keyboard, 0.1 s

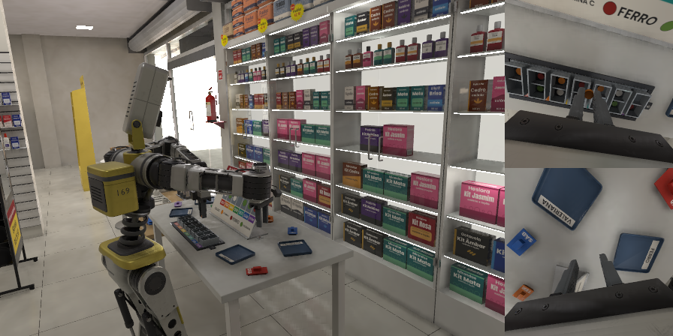R 15 489 1288, 0 100 0, -51 0 -86, 40. L -246 506 1462, 0 100 0, 49 0 -87, 16. Base. Camera 589, -1 20 98, 100 5 0

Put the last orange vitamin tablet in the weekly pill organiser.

L> d12 f1 s26 x3
